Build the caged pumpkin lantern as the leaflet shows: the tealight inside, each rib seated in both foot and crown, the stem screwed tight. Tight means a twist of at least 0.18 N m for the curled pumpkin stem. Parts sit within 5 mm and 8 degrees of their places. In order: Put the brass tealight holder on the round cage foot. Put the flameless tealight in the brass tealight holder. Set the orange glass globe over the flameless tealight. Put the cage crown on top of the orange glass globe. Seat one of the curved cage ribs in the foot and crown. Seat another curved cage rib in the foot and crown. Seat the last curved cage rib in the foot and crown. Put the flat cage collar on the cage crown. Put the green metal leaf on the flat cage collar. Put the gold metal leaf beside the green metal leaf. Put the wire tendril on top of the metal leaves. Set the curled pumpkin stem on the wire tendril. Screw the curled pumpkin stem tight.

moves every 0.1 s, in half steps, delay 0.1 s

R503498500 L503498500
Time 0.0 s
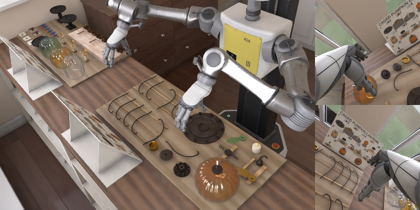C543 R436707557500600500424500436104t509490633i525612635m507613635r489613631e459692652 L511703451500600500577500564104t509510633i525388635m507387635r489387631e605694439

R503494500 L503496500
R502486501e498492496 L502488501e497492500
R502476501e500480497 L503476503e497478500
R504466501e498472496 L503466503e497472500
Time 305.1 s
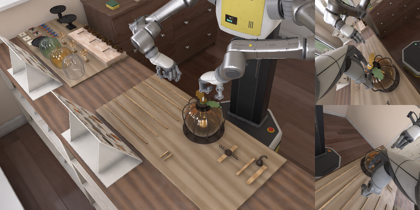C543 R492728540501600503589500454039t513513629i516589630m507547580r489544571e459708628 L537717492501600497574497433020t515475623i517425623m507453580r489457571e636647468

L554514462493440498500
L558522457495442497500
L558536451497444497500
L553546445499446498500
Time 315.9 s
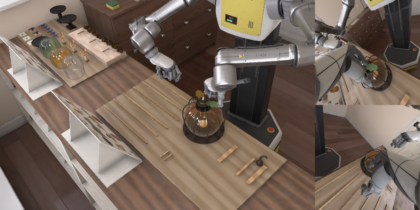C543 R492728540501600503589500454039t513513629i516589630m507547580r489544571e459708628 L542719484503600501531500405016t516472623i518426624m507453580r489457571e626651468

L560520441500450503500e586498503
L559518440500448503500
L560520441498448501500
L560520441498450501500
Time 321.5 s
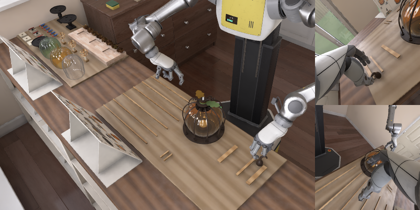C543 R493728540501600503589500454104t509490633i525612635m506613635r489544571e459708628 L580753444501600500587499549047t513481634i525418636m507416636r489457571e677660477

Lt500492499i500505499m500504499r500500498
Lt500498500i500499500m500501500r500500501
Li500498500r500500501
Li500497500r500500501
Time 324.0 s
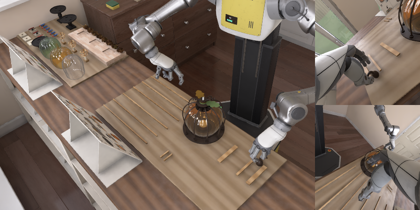C543 R493728540501600503589500454104t509490633i525612635m506613635r489544571e459708628 L580759444500600500586500550043t514479634i525419635m507419636r489457571e684699488

L500536503
L500534500499500498500
L501532502
L500520503
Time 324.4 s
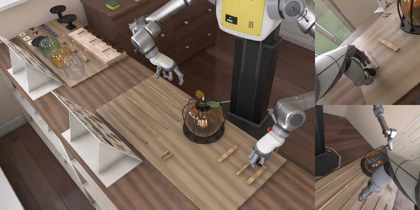C543 R493728540501600503589500454104t509490633i525612635m506613635r489544571e459708628 L580767444501600500587499550043t514479634i525419635m507419636r489457571e683703490

L500508503
L500502503
hold
hold
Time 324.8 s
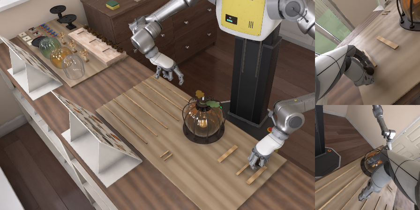C543 R493728540501600503589500454104t509490633i525612635m506613635r489544571e459708628 L580770444501600499586499550043t514479634i525419635m507419636r489457571e682706490

hold
Lt501496500i500503500m500504500
Lt501495500i500504500m500505500
Li500504500m500505500
Lt501496500i500504500m500505500
Lt501496500i500504500m500505500
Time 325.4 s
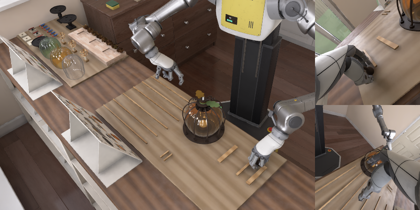C543 R493728540501600503589500454104t509490633i525612635m506613635r489544571e459708628 L580770444501600499586499550035t514475634i525423635m507424636r489457571e682706490

Li500504500m500505500
Lt501496500i500504500m500506500
Lt501496500i500504500m500505500
Lt500499500i500504500m500506500
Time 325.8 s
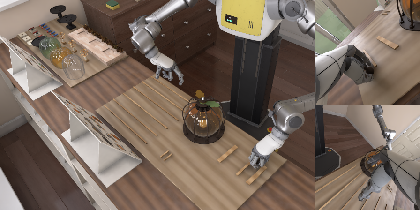C543 R493728540501600503589500454104t509490633i525612635m506613635r489544571e459708628 L580770444501600499586499550026t515471634i525428635m507430636r489457571e682706490

Lt500501500i500504500m500501499
Li500504500m500500499
Li500505500
Lt500497500i500500499m500502500
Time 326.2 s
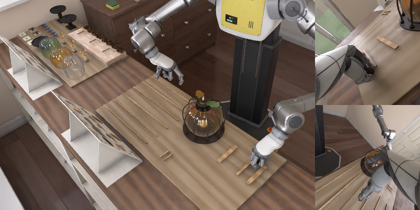C543 R492728540501600503589500454104t509490633i525612635m506613635r489544571e459708628 L580770444501600499586499550024t515472634i526432635m507432636r489457571e682706490

Lt501490498i499503499m500505499r500500499
Lt501484496i499505498m500507497r500500497
Lt501485496i499506498
L500492503t501485496i499507498m499508497r500500497
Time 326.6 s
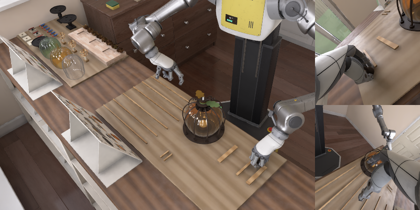C543 R493728540501600503589500454104t509490633i525612635m506613635r489544571e459708628 L580770444501600499586499550021t515470634i525433635m507433635r489457570e682706490

L500484503t501486496r500500497
L498468504t501486496r500500497
L495450507500504500500t501486496r500500497
L487432516500514500500t501485496i499508498r500499497
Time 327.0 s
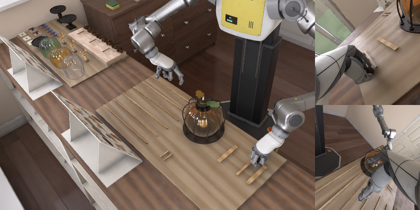C543 R493728540501600503589500454104t509490633i525612635m506613635r489544571e459708628 L580767444501600499586500550020t515469634i526433635m506433635r489457566e683704490

L473420530499528498500t501483496i499509498m500509497r500499497
L461418544499540498500t501481495i499510497m500509496r500499497
L453422550500548500500t501480494i498510497m500510496
L450428553500552500500t501480494r500499498
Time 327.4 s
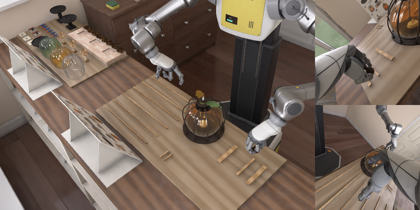C543 R493728540501600503589500454104t509490633i525612635m506613635r489544571e459708628 L574751450501600498594499533020t515470634i526433635m506434635r489456563e682693485

L451432554500554500500t501480494
L453436556502554499500t501480494r500498499
L451436554503556500500t501480494
L450436555503556500500t501480494
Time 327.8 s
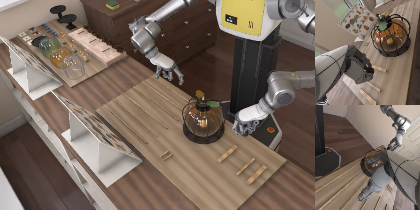C543 R493728540501600503589500454104t509490633i525612635m506613635r489544571e459708628 L564737461501600497600499494020t515469634i525433635m507434635r489454561e674684478

L451436554502556499500t501480494
L450438555503556497500t501480494
L448442557504556499500t501480494
L447448561503556500500t501480494
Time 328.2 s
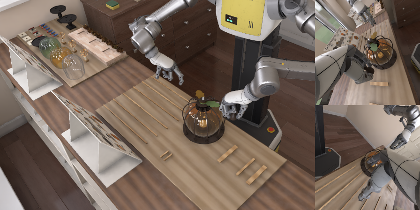C543 R493728540501600503589500454104t509490633i525612635m506613635r489544571e459708628 L553724472501600498589498454020t515469634i525433635m507434635r489453560e660680472

L444454563502556499500t501480494
L442462567502556499500t501480494
L439468570503554500500t501480494
L440482569503552500500t501480494
